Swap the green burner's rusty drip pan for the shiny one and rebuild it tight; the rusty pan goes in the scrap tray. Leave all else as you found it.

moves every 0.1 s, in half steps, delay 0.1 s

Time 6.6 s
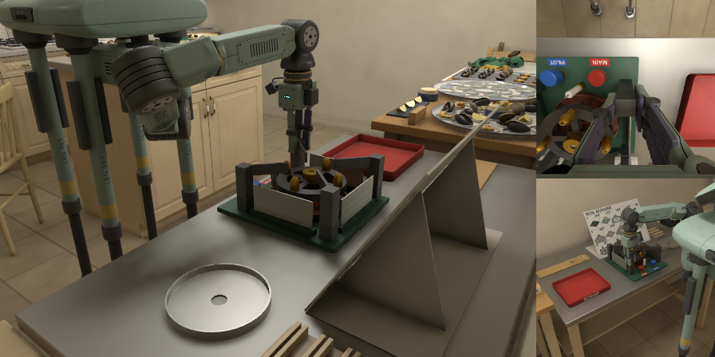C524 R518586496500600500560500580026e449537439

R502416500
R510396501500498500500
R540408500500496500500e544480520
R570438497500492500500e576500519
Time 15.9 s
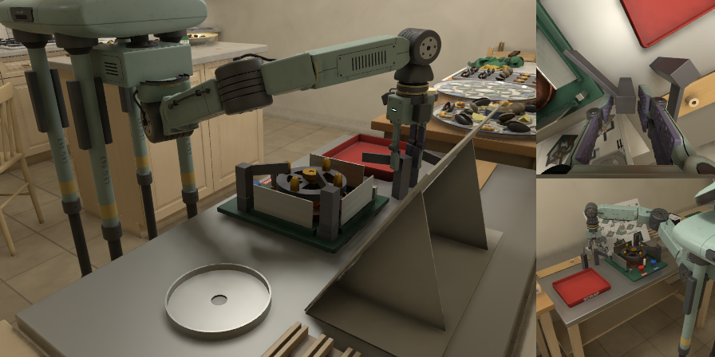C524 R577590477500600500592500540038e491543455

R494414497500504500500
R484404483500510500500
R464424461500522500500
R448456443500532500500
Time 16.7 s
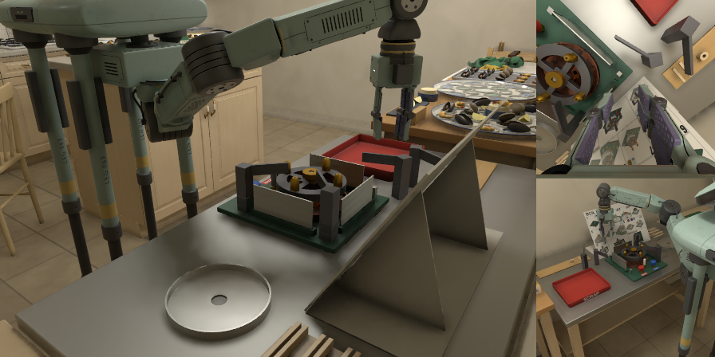C524 R562568461500600500600500508038e477532451

R438500434500538502500e439508468
R438500434500540502500e443514469
R440502433500538500500
R437500432500540500500
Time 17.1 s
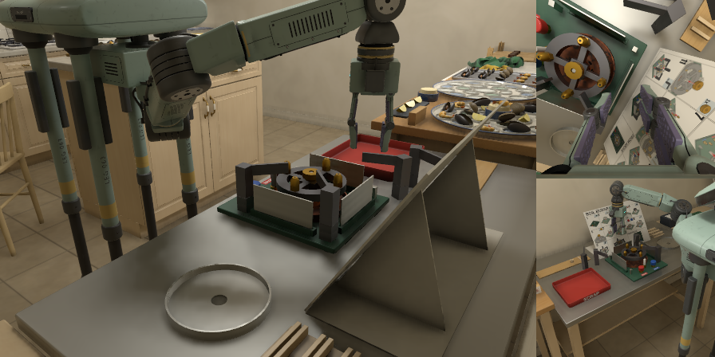C524 R548568447500600500598500479044e463533444

R438500434500538502500
R438504434500538502500
R440516435500538500500
R449530445500532500500
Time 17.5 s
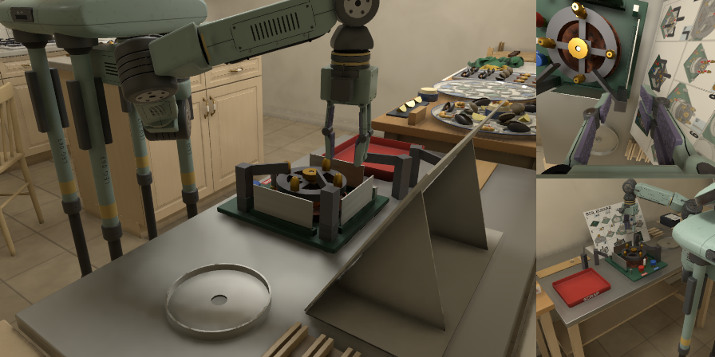C524 R535569432500600500588500452044e450533441

R466542463500520500500
R487538485500508500500
R498522496
hold
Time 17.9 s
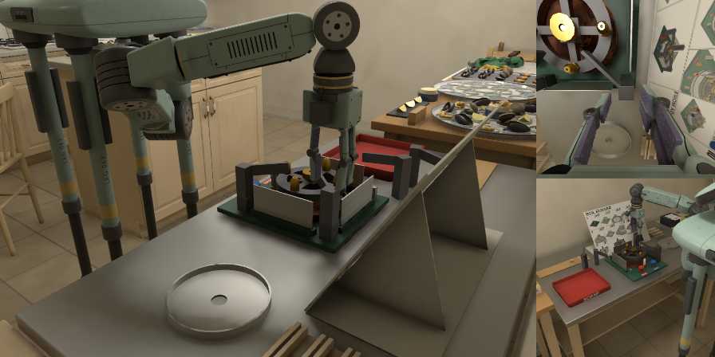C524 R529576426501600500580500441044e441536438

hold
hold
R500522500
R502544500
R502546498
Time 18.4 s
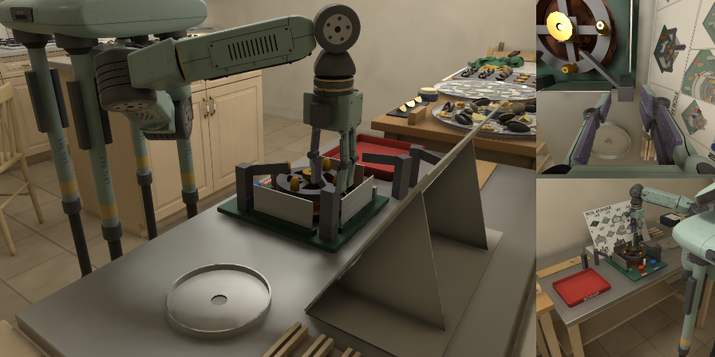C524 R529578426501600500581499441044e441537438

R500534500
R498518500
hold
R500500500
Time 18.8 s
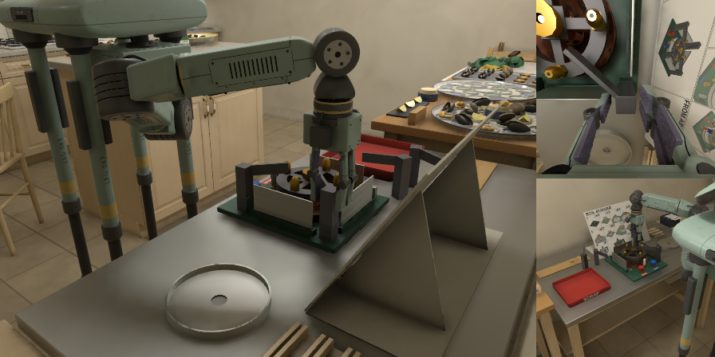C524 R529586426500600500581500441044e440541436

R500500500500500500471
hold
hold
hold
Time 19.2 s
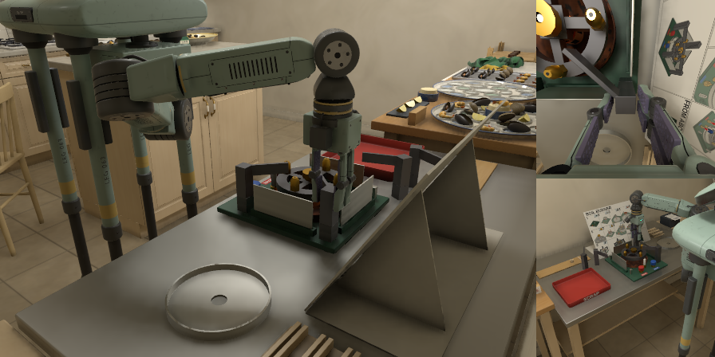C524 R529586425500600500581500441033e440541436

hold
hold
hold
hold
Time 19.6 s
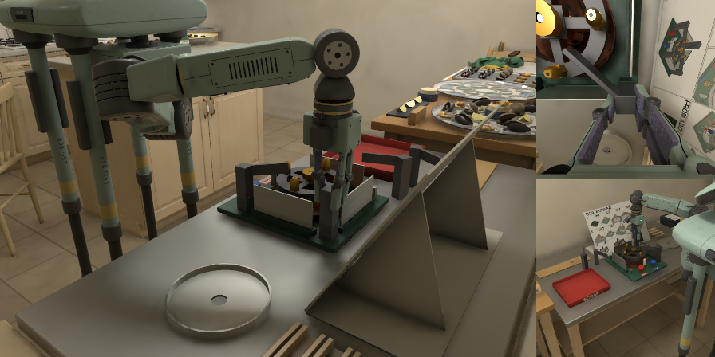C524 R529586425500600500581500441026e440541436

hold
hold
R500476500
R500450500
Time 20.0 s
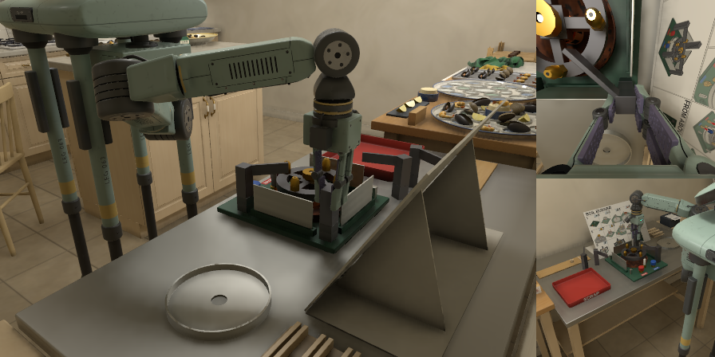C524 R529586425500600500581500441026e440541436

R496418498500502500500
R485404491
R453432474500508500500
R420472457500514500500
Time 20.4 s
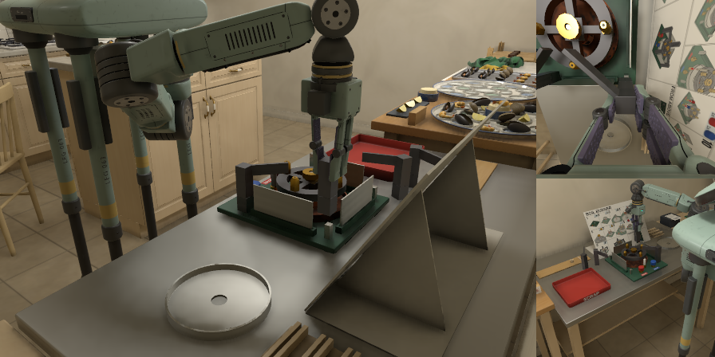C524 R527570424500600500580500440026e442535439

R405496447500518500500
R405496449502518500500e422498507
R407496450502516502500
R403496447500516502500
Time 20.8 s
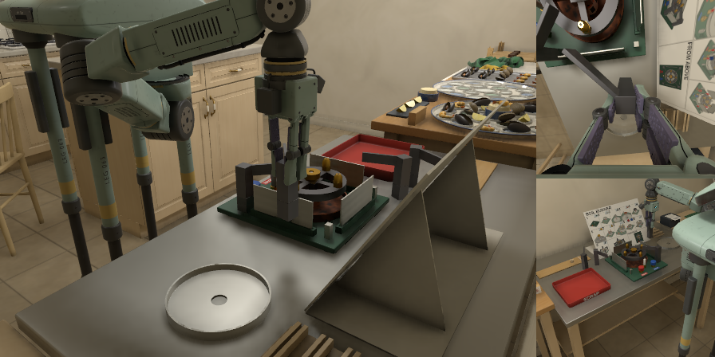C524 R507568413501600500571500430026e426534440

R403498447500518500500
R403498447500518500500
R405496449500518502500
R405496449500516502500
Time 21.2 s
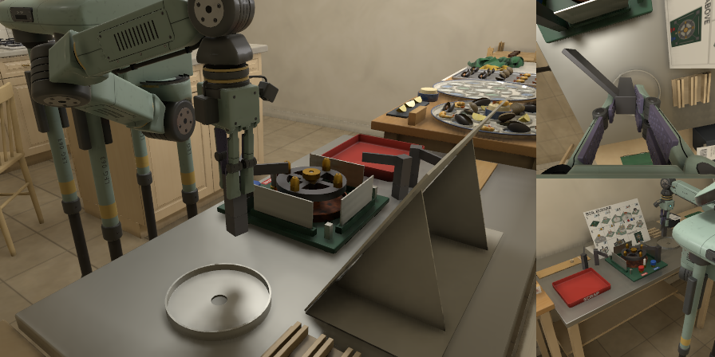C524 R486569402500600500562500421026e412535443

R405496449500516500500e453516510
R403496447500518500500
R407496448500518500500
R407498448500516500500
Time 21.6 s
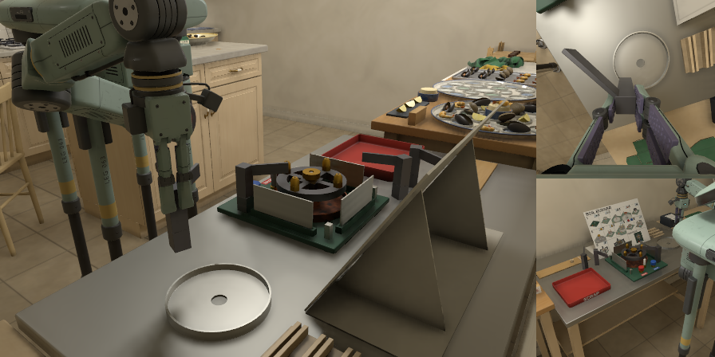C524 R465568390500600500551500414026e401538445

R405502449500516500500
R411512454500516500500
R445546471500510502500
R479582488498504502500
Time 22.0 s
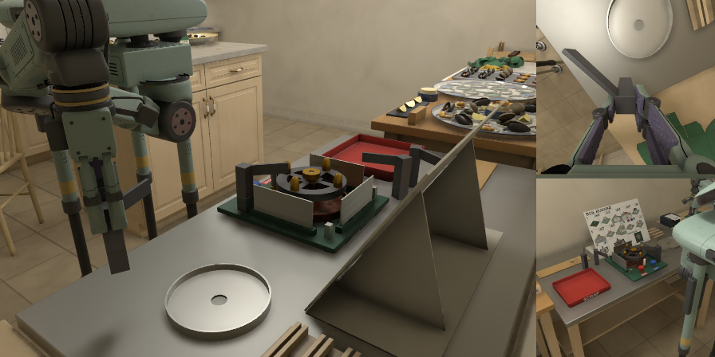C524 R445571380501600500540500409026e395540447

R498590498
R500576500
R502548502
R500526502
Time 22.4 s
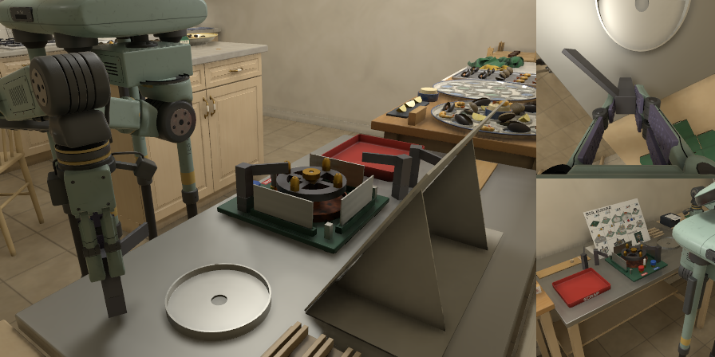C524 R445589379500600500540500408026e389548447

R500508502
hold
hold
R500498500500500500500
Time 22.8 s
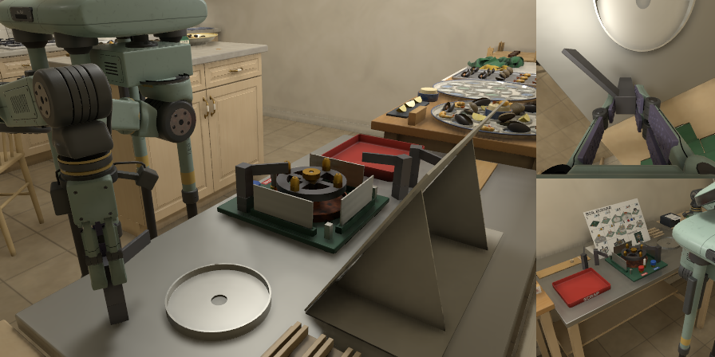C524 R445591379500600500540500408026e388550447

hold
hold
hold
R500496500
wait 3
R500500500500500500512
hold
hold
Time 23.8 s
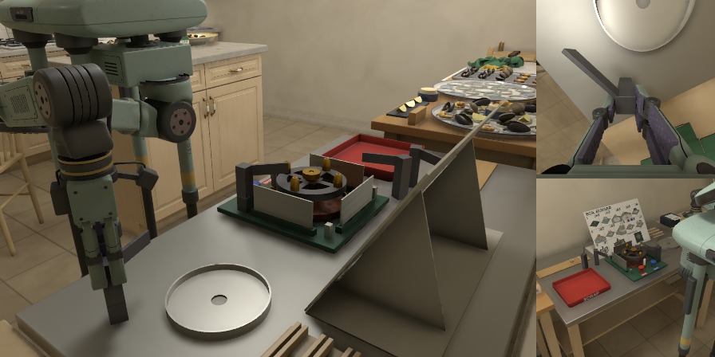C524 R445591379500600499540500408027e388550447

hold
R500496500
R500474500
R500448502502500500500
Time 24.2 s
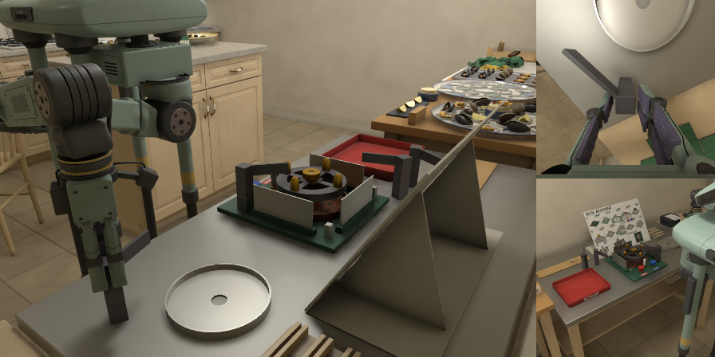C524 R445591379500600499540500408038e388550447

R503418506502502500500
R509406515500506500500
R529432548500518500500
R546464580500532500506e486480519
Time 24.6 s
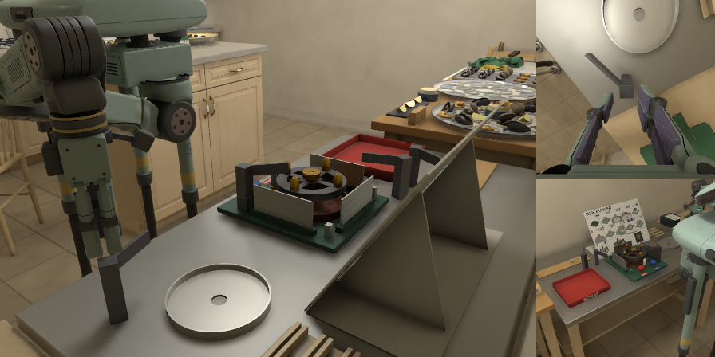C524 R445575381500600500538500408038e392543448

R553488595500538500500e478490520
R555498599500540500500e483496514
R557502599502540500500e491500507
R558502601502540500500e496504500
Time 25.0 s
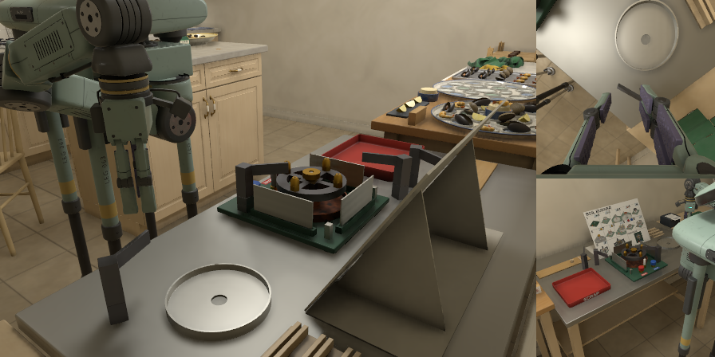C524 R456570399500600499513499401044e389539452

R558500601502540500500e502500498
R557500599502538498500e508498495
R558502601502538498500e515498491
R558502603502540500500e523498486
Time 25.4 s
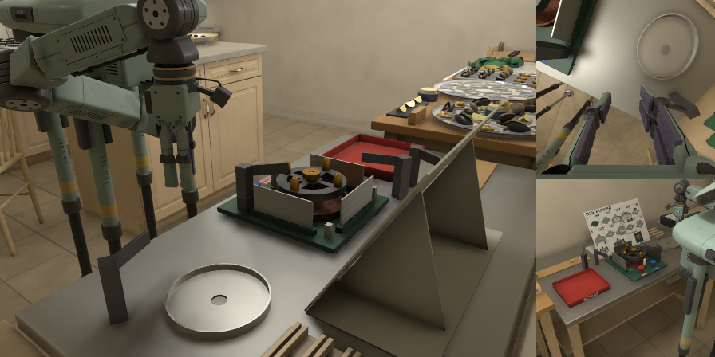C524 R468570421500600499485499401044e389539452

R558502601502540500500e533494483
R557502599502540500500e538492480
R557506597502538498500e546498476
R553514592502536498500e546498478
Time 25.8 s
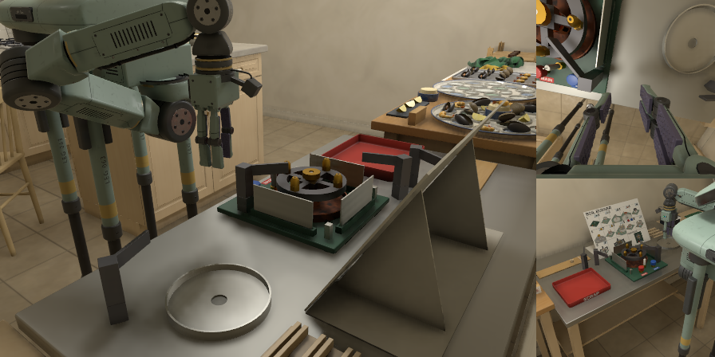C524 R480570442499600499457499410044e395537449

R534528561502524500500e529500485
R517536533502512500500
R507526511
hold
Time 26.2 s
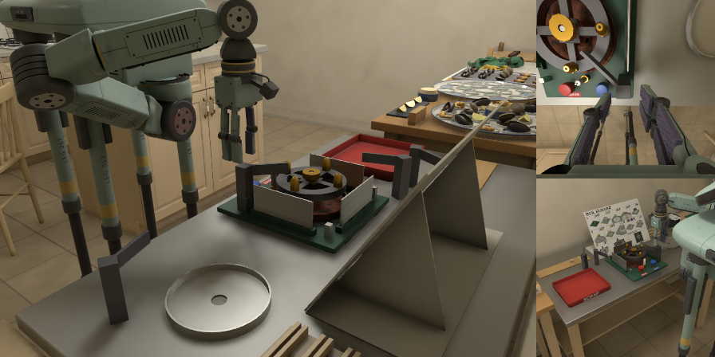C524 R488575456499600499441499419044e402536446

hold
R500504498
R500522500
R498542500
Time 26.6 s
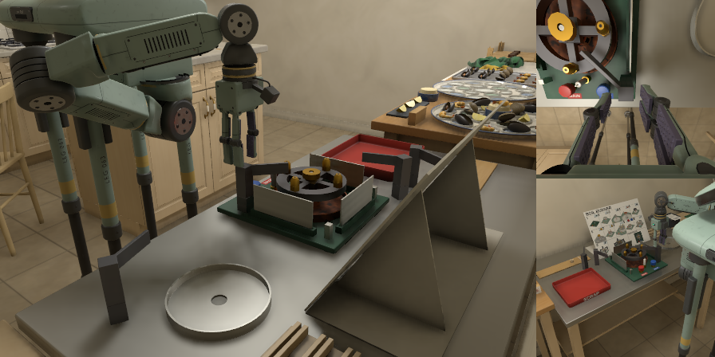C524 R489577456500600500441500420044e402537445

R498544500
R500534500
R500518500
R500506500
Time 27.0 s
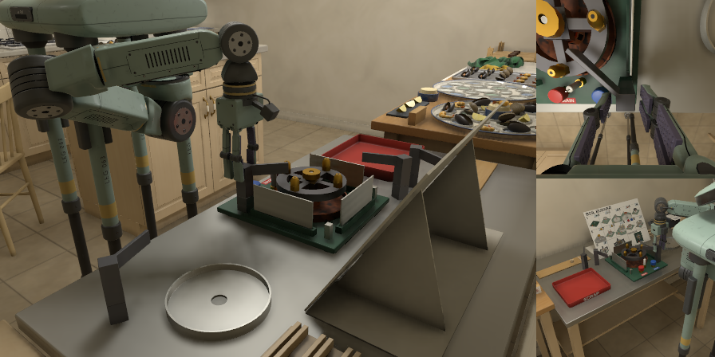C524 R488585456500600500441500420044e401541444

hold
R500500500500500500471
R500500500
hold
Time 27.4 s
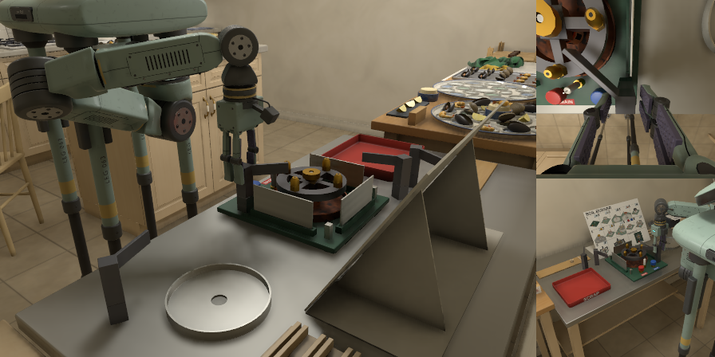C524 R488586456500600500441500420041e400541444

hold
hold
hold
hold
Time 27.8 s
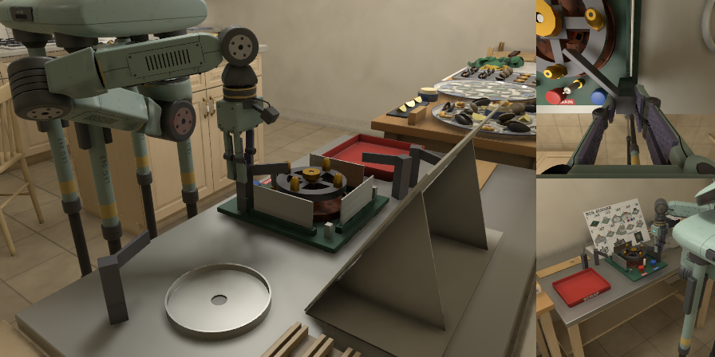C524 R488586456500600500441500419026e400541444

hold
hold
hold
R500476500
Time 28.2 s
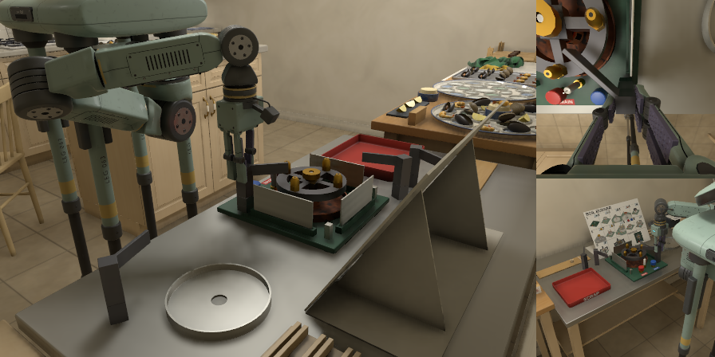C524 R488586456500600500441500419026e400541444

R500448500
R503416506
R509400515500504498500e526472504
R526414540500510500500e548474494
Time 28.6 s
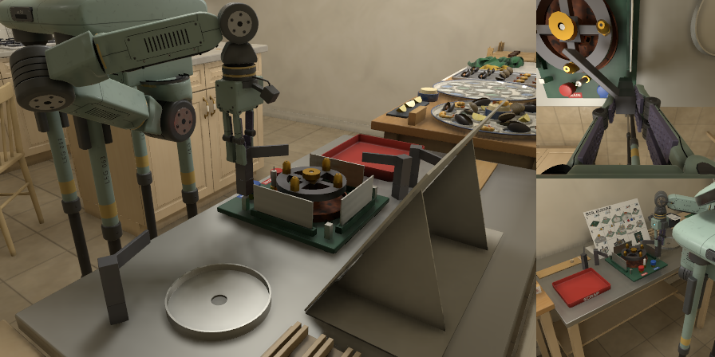C524 R489574457500600500440500420026e402537445

R541442569500518500500e565474490
R552472588500522500500e574470493
R557490595500524500500e580474493
R557506595500524498500e593492485
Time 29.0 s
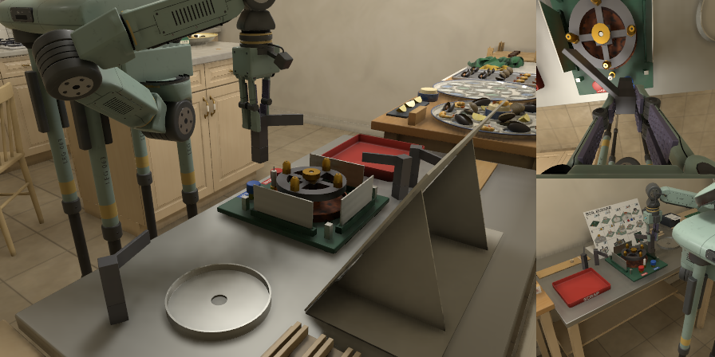C524 R496563469500600500432500427026e415531444

R555516595500524498500e599500485
R555526591502522500500e605510486
R555534591502522500500e612516492
R552540588500522498500e610520498
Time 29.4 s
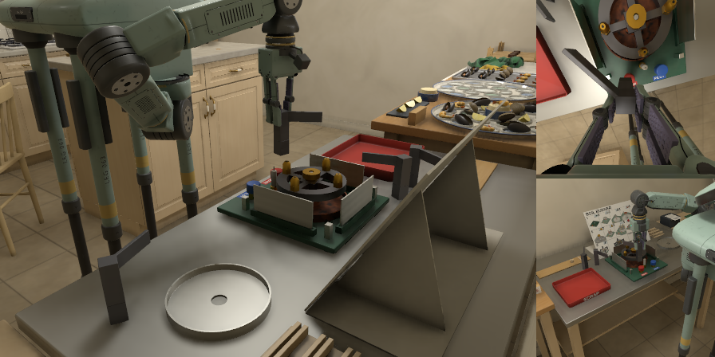C524 R510568492499600500419499441026e436529442

R553542590500522498500e619528503
R550548586502522498500e612528512
R547556578502520498500e600528517
R533564557500514498500e577538509
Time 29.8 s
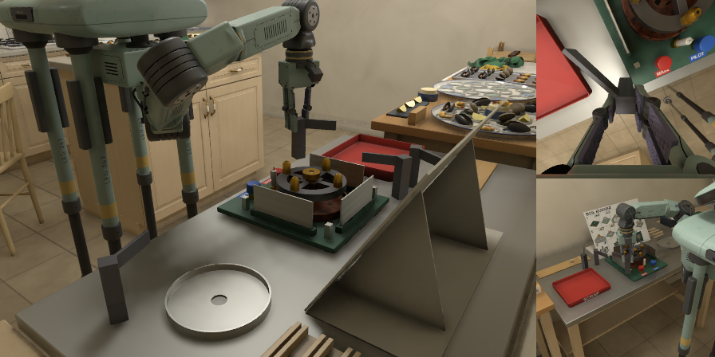C524 R521578510500600500410500455026e461534443

R519566534500508500500e548536502
R507550513
R502528504
R500508498
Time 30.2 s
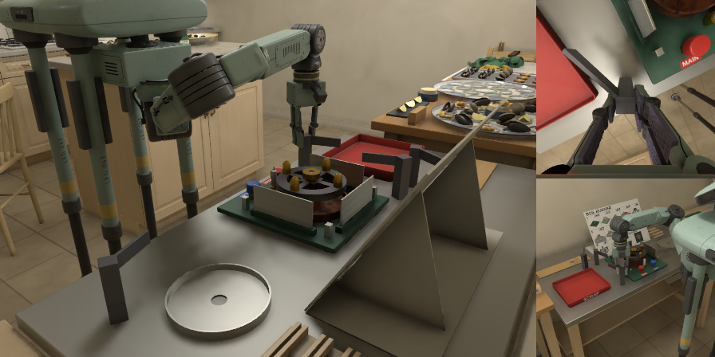C524 R524590517499600500408499460026e473541444

hold
hold
R500500500
R500502500500500500512
hold
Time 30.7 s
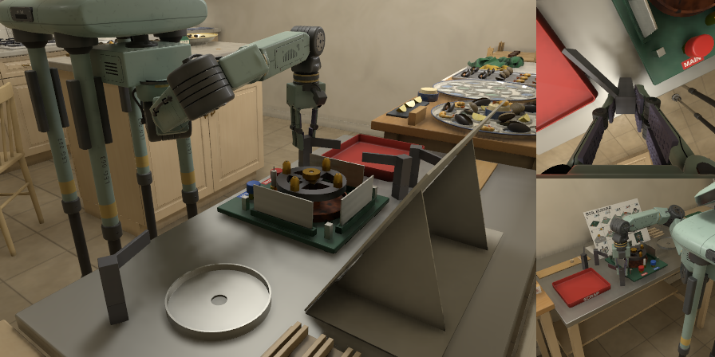C524 R525591517500600500408500460026e472541444

hold
hold
R500496500
R500476500
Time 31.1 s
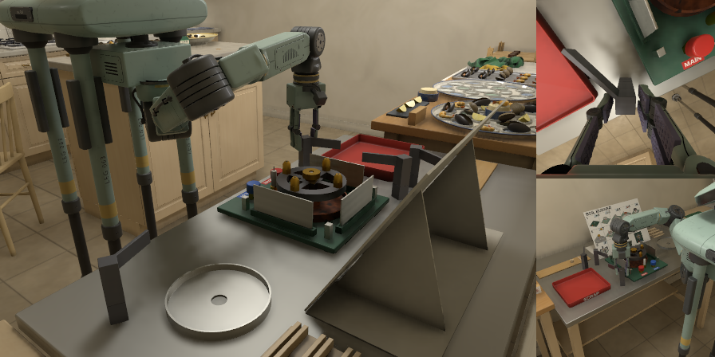C524 R525591517500600500408500460038e472541444

R500452500
R500422496
R499408488500496500500e491472511
R500432452500486500500e479500490
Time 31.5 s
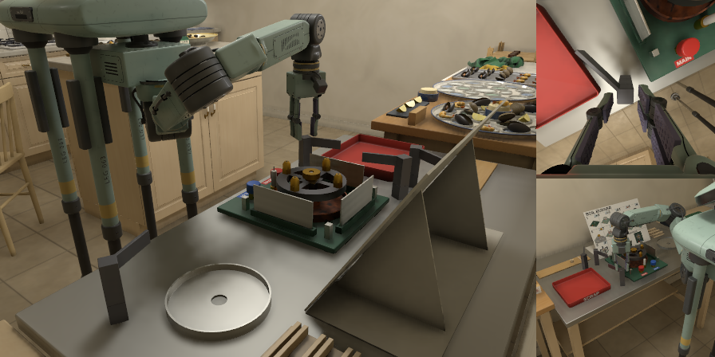C524 R525582516500600500408500460038e471537445

R500470414500476500512e465532469
R500494392500472500500e452544460
R499500386500470500500e435524468
R498500390498470500500e426500479
